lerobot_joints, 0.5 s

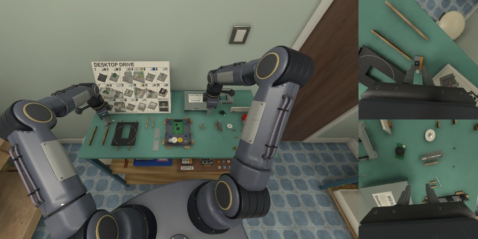R joints 11 38 -1 90 -24 51 -67, 506 -313 86, -1 1 -100, -94 34 1, 39. L joints 10 60 10 61 -33 62 -59, 621 253 39, 0 1 -100, 94 34 0, 19. Torso joints 541. Base. Head -15 54. Camera 44 -19 724, 56 -15 -82, -26 -97 0
{"right_j1.pos": 10.9, "right_j2.pos": 37.9, "right_j3.pos": -1.3, "right_j4.pos": 89.9, "right_j5.pos": -24.3, "right_j6.pos": 50.7, "right_j7.pos": -66.6, "right_grip.pos": 35, "left_j1.pos": 10.0, "left_j2.pos": 60.2, "left_j3.pos": 9.9, "left_j4.pos": 60.9, "left_j5.pos": -33.3, "left_j6.pos": 61.6, "left_j7.pos": -58.6, "left_grip.pos": 18, "t1.pos": 540.8, "forward.pos": 0.0, "left.pos": 0.0, "turn_left.pos": 0.0, "pan.pos": -14.8, "tilt.pos": 54.5}

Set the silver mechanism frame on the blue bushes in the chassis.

{"right_j1.pos": 21.5, "right_j2.pos": 47.6, "right_j3.pos": 1.1, "right_j4.pos": 64.2, "right_j5.pos": -22.3, "right_j6.pos": 62.3, "right_j7.pos": -84.8, "right_grip.pos": 35, "left_j1.pos": 9.9, "left_j2.pos": 60.2, "left_j3.pos": 9.9, "left_j4.pos": 60.9, "left_j5.pos": -33.3, "left_j6.pos": 61.7, "left_j7.pos": -58.6, "left_grip.pos": 18, "t1.pos": 540.8, "forward.pos": 0.0, "left.pos": 0.0, "turn_left.pos": 0.0, "pan.pos": -14.8, "tilt.pos": 54.4}
